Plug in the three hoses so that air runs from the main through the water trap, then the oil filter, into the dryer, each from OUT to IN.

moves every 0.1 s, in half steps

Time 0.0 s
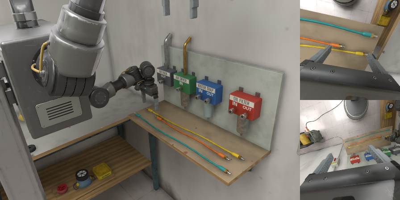C526 R519529443500600500443500582110e492465383 L488664561500600500443500582110e425625520

R500500500500500500460 L500500500500500500460
R504508506501498498460 L500496500503502497460
R513522513501496496460 L502490501506504494460
R523544525502492494460 L504482499515506488460
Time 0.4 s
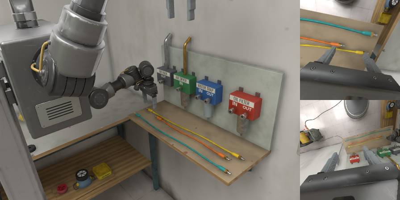C526 R521532444502600501442501581069e494466384 L488662561503600503445499583077e424625520

R535564539505486491460 L506474500521510482460
R543580548506484489469 L508468501525512477462
R546584551506484487500e565546526 L508466501527514477500
R546584551507484485500 L508464501527512475500
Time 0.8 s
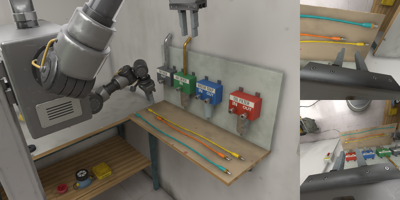C526 R530548454509599504433503575031e505473388 L490656561519596520451491587032e418630517

R545584553507482485500 L508464503527514475500
R545584553507482485500e555552538 L506462500527514475500
R545584553505482487500e556558540 L506462500527514477500
R546582551506482487500 L508462501527512475500
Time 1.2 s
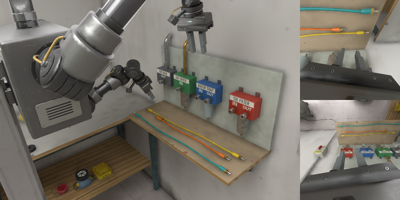C526 R539565465517598510425507566031e517483396 L491648561538586535458482589032e407634521

R546582551507482485500 L511462499525512475500
R545584553507482485500e544564538 L509462499525514475500
R545584553507482485500e543570540 L510458497527514475500
R541576548506484487500 L508462496525514477500
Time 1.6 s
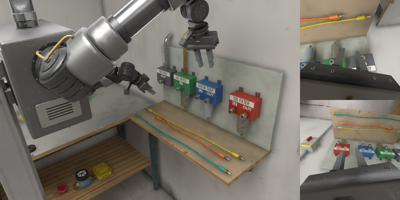C526 R548582475525596517418511556031e525496404 L493639560555569546462472588032e394630541

R535562539504488489500 L507470498519512481500
R529550533503490491500 L508474496516510484500
R526544528504490493500 L506476496513508486500
R524540523504490493500 L503480497512506489500
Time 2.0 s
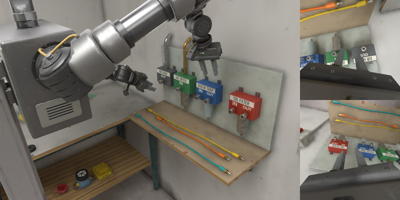C526 R554593482528594521415515551031e529504410 L494634559565557550464466587032e390607568

R518532517502494494500 L497488501509504492500e517416554
R509518510501498496500 L497494503
hold
hold
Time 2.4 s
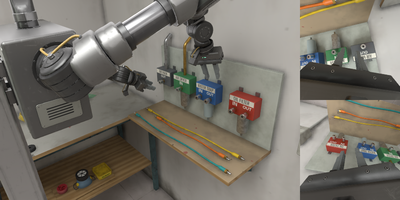C526 R556596484530593522414516549031e530508412 L494633560567554550464464586032e393596575

hold
hold
hold
R503500499
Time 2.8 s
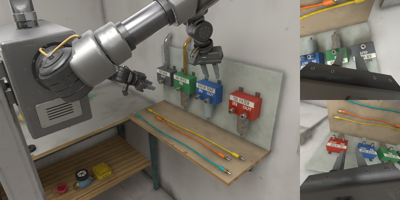C526 R556596484530593522414516549031e530508412 L494633560567554550464464586032e393596575

hold
L500500500
hold
hold
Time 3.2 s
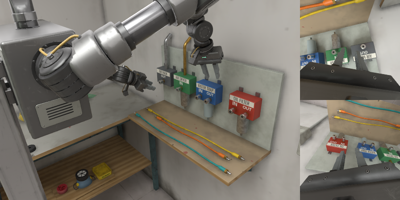C526 R556596484530593522414516549031e530508412 L494633560567554550464464586032e393596575

R501510496497494501503 L504504495501504504492
R502524494494490500500 L504512493501508511500
R504540489491484501500e505516510 L507520492502514518500
R504550489489480501500e509526510 L506526494502516524500
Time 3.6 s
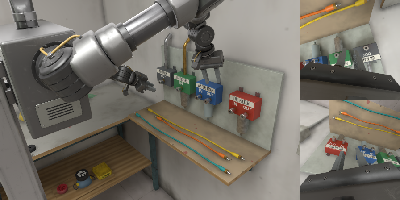C526 R557601482528594520411518541034e531510412 L495636558566560546474460588024e390606569

R505558487487478502500e516542508 L506530494501518528500e516594410
R505564485485476501500e515548511 L504534495502520530500e533580403
R510564484483474501500e512544515 L506532496502522530500e551562405
R508564484483474501500e512548515 L504534493502522532500e566552404
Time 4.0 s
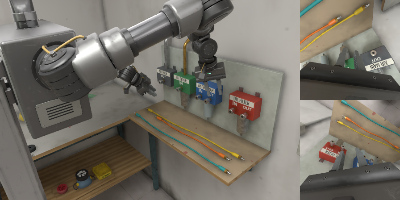C526 R558614479524596514405521522034e534518415 L496643557558572538496456590024e396623550

R505564485485474501500e510548514 L504532493504520531500e575536403
R505564485485474501500e507544517 L504532493504520531500e577526404
R508562484485474501500e506548519 L503534492504522533500e575514409
R508562484483476501500e507552517 L504532493502522532500e570500424
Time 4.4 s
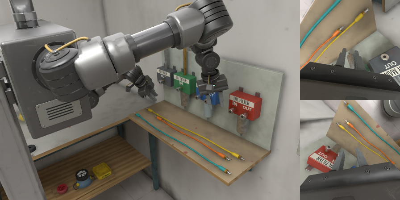C526 R559627476521598507402521502034e536528418 L497650556546583531520457588024e410629530

R507562485485476501500e502548520 L505530491502520530500e562492443
R505564485485474501500e499546521 L505530491504520531500e549488462
R505564485483474501500e500552519 L504532493504522533500e539486477
R505564485483474501500 L504532495504522533500e532484492
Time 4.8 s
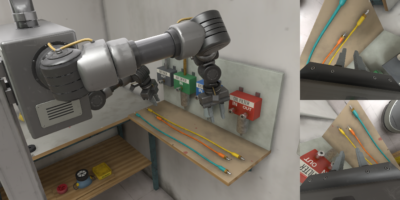C526 R561641473520598499403519482034e536538422 L498657554531591526542462582024e421627522

R507564485485476501500e495556520 L503532492502520530500e527482501
R508564484485476501500e494556519 L504532493502520530500e524480510
R508564484485474501500e490556522 L505532491502522530500e525478515
R508562484483474501500e488556523 L504532493502522530500e523476518
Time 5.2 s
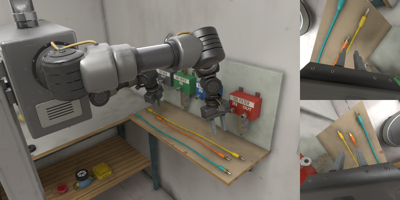C526 R562654470519598492408515463034e535550426 L499664552514596525561472574024e426623523

R505562485483474501500e486560523 L504532493502522530500e527472520
R505564485485474501500e485564520 L504532493502522530500
R507564485485476501500e479560525 L504530493502522530500
R507560485485476499500e478558526 L504530493500520530500
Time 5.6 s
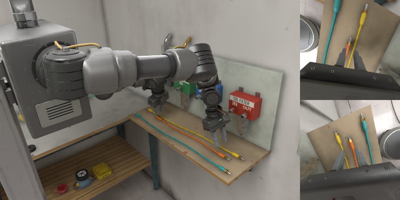C526 R564667466520597484416508446034e531562431 L500671551496597525577486563024e433616528

R506550489487480500500e476546519 L504524495501516523500
R503534491492486499500e486536516 L501516496501512515500
R501518496496492501500e490520505 L499508497501506509500
hold
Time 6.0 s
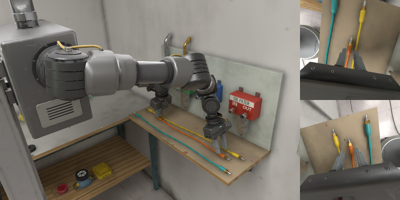C526 R564673465521596481422505438034e528570434 L500674550488596527582495557024e438610530

hold
hold
hold
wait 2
R497500501 L497498501
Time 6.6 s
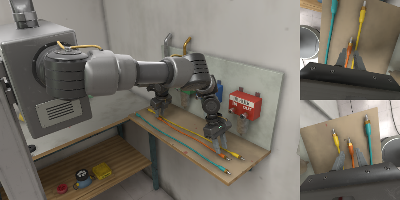C526 R564673465521596481422505438034e528570434 L500674550488596526582495557024e438610530

hold
hold
hold
R500506500500496500500 L500506500
R501512498500494500500 L500514500
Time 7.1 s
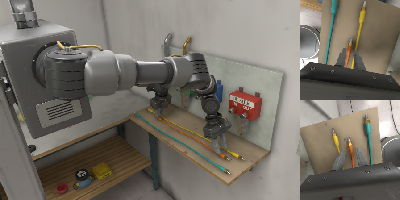C526 R564674465521596481422505437034e528571435 L500674550488596526582495557024e438610530

R499518497500490500500e500518494 L500520500500498500500
R498522499500490500500e497522495 L500522500
R500522500501492498500e497524497 L500522500500498500500
R500520500501494498500e496522499 L500520500500498500500
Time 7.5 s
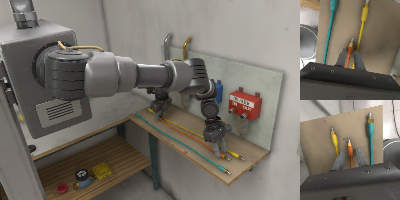C526 R564678465523596482426505433034e527574434 L500678550487596526581495558024e438610531

R501514498e497518497 L500514500
R501510498e496516499 L498512499
Re496510501
R501504503 L500512500
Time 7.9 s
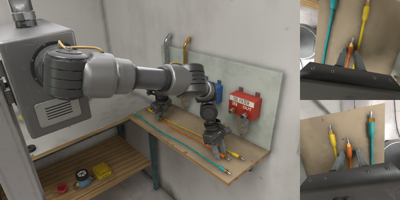C526 R564680465524596483427506432034e526577433 L500679550488596527581494559024e438609531

hold
R501502503500500500465 L500512500497500501476
hold
hold
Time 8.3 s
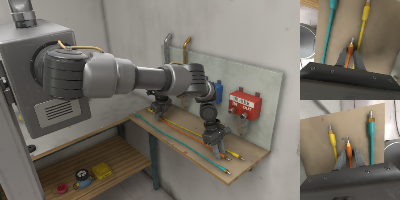C526 R564680465524596483427506432019e526577433 L500679550489596527580493559017e438609531

hold
R504502501
hold
R502502501
hold
L494512498
